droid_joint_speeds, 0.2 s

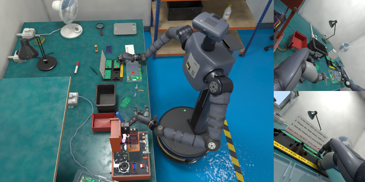R joints -17 53 -19 76 -95 -42 159, 460 -558 27, 72 -25 -64, 61 -21 76, 3, tips 15 34 124, 16 60 126, 7 44 75, -10 40 66, -21 39 60. L joints 20 41 -47 99 123 -28 7, 463 29 181, -26 -95 -13, -96 25 11, 27, tips 15 -17 124, 15 -76 125, 6 -43 74, -10 -41 66, -21 -39 59. Torso joints 737. Base. Camera 758 838 1542, -19 -56 -81, -95 32 0

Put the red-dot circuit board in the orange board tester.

[0.00, 0.00, 0.00, 0.00, 0.00, 0.00, 0.00, 1.00, 0.000, 0.012, 0.002, 0.000, -0.016, 0.000, 0.000, 0.000, 0.000, 0.000, 0.000, 0.000, 0.000, 0.000, 0.000, 0.00, 0.00, 0.00, 0.00, 0.00, 0.00, 0.00, 0.72, 0.000, 0.000, 0.000, 0.000, 0.000, 0.000, 0.000, 0.000, 0.000, 0.000, 0.000, 0.000, 0.000, 0.000, 0.000, 0.000, 0.000, 0.000, 0.00]
